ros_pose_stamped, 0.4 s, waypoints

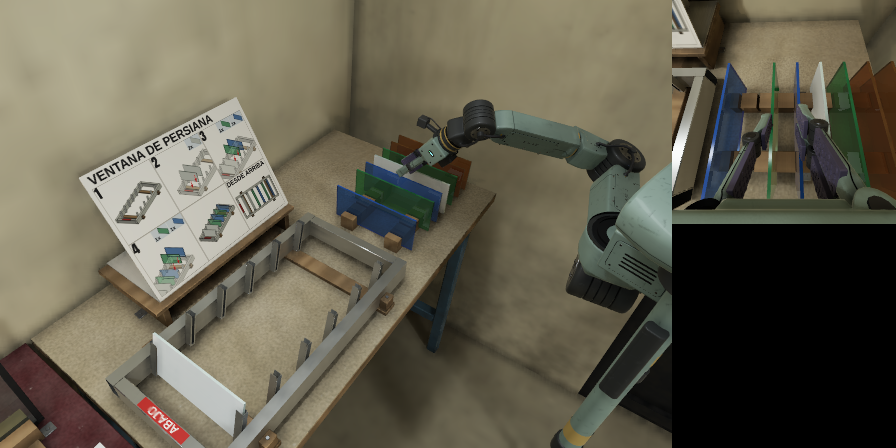R 758 -9 166, 61 19 -77, 27 -96 -3, 30. Camera 67 791 890, 58 -47 -67, -62 -78 2
pose: {position: {x: 0.7580, y: -0.0087, z: 0.1658}, orientation: {x: -0.933, y: -0.123, z: -0.332, w: 0.060}}
gripper: {position: 0.0300}

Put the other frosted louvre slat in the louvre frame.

pose: {position: {x: 0.7736, y: -0.0762, z: 0.1652}, orientation: {x: -0.934, y: -0.125, z: -0.333, w: 0.044}}
